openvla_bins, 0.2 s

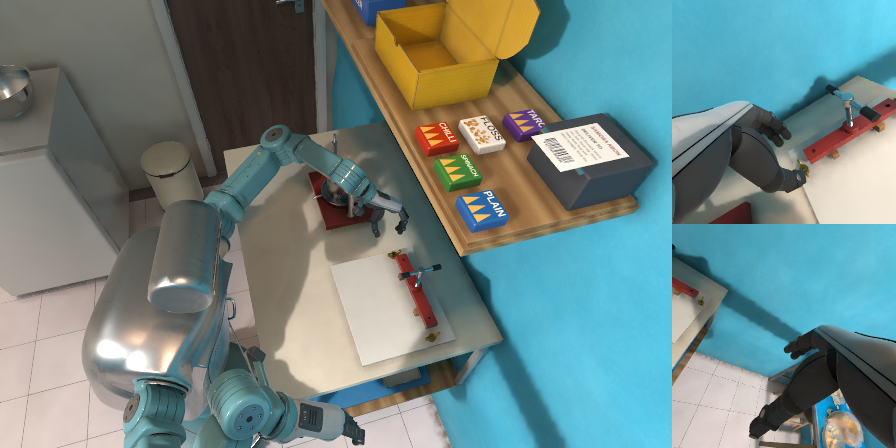R -24 349 738, -1 61 80, 100 6 -4, 96, tips 15 -12 123, 21 106 124, 4 106 125. L 146 19 1220, 7 79 61, -96 21 -17, 47, tips 15 -16 124, 24 -78 125, 6 -78 125. Base. Camera 1144, 1 -61 -80

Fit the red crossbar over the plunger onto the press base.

128 128 128 128 128 128 255 128 128 128 128 128 128 128 128 128 145 158 121 119 129 127 126 128 128 128 128 128 128 128 128 128 128 128 128
